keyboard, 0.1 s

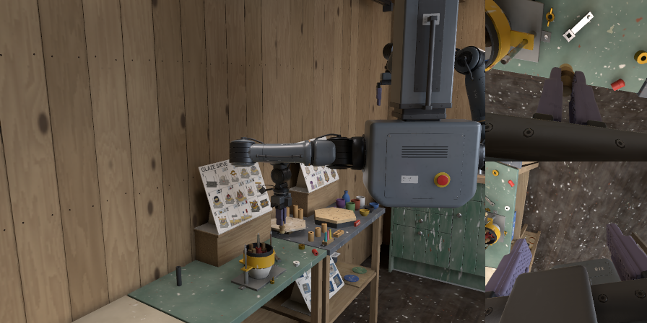R 621 81 1708, 0 100 0, 99 0 -15, 94. L 154 583 1686, 0 100 1, 59 -1 81, 14. Base. Camera 774, 0 18 98, 100 2 0

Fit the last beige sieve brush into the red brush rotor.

L> a8 r14 s16 x14
